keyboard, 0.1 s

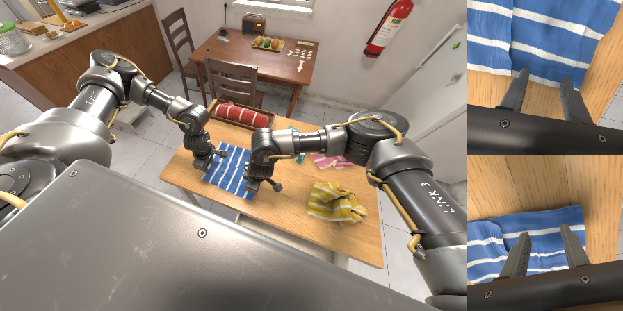R 80 632 252, -1 100 8, -37 7 -93, 40. L -111 632 341, 7 100 5, -37 7 -93, 42. Base. Camera 1520, 0 84 54, 100 0 0

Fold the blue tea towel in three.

R> a4 f1 s5 k1 L> a1 f1 s6 k1 j1
